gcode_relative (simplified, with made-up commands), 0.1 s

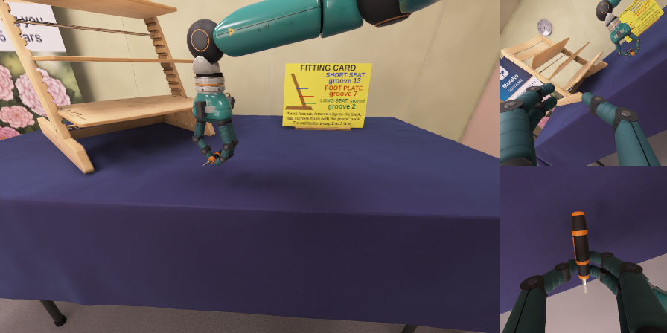R 539 -331 79, 0 0 -100, -95 -32 0, 11, tips 0 -15 144, 12 13 146, -12 12 146. L 459 79 187, 69 -72 3, -49 -50 -71, 38, tips 0 6 144, 12 -51 147, -12 -48 147. Base. Head -46 26. Camera 168 -66 271, 63 -65 -44, -72 -70 0

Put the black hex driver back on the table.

T1 G91 G1 X-0.3 Y-0.3 Z-11.8 A0.0 B0.0 C0.0 S0.0
T2 G91 G1 X0.0 Y0.0 Z0.0 A0.0 B0.0 C0.0 S38.0
